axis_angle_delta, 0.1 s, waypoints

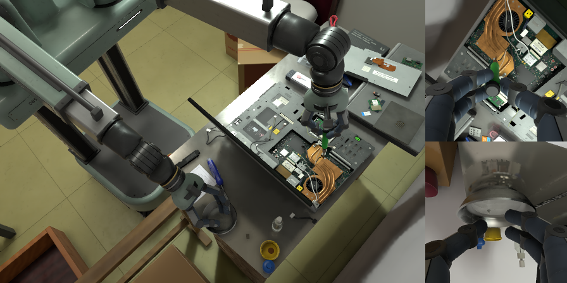R 681 -124 36, 70 10 -71, -15 99 -1, 20, tips 0 -19 146, 12 18 147, -12 18 147. L 786 173 154, 20 0 -98, -86 -48 -18, 6, tips 0 11 146, 12 -11 146, -12 -13 146. Camera 864 -259 828, -36 32 -87, 78 62 -10

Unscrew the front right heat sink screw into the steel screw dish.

right position: 0.0 0.0 0.0; gripper: 2.0; thumb: 0.0 0.0 0.0; index: 0.0 0.0 0.0; middle: 0.0 0.0 0.0
left position: 0.0 0.1 0.0; rotation: 0.21 0.01 -0.98 54.7; gripper: 0.0; thumb: 0.0 -1.5 -0.7; index: 0.0 1.0 -0.4; middle: 0.0 1.3 -0.5
